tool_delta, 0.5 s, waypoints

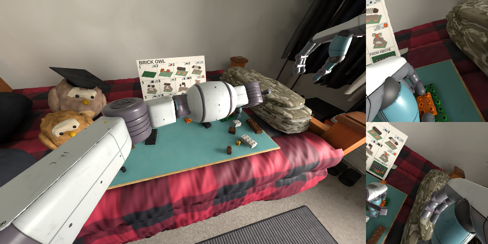R 456 165 450, 0 100 0, -16 0 99, 45, tips 22 25 153, 34 90 155, 10 91 154. L 284 445 570, 24 96 15, 39 5 -92, 25, tips 24 -28 133, 25 -89 136, 9 -56 78. Camera 479, 0 68 74, 100 0 0

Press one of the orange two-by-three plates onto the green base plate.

R500501500500500500501t500500500i500500500m500500500 L501502499502501501485t499496499i500506499m500500500
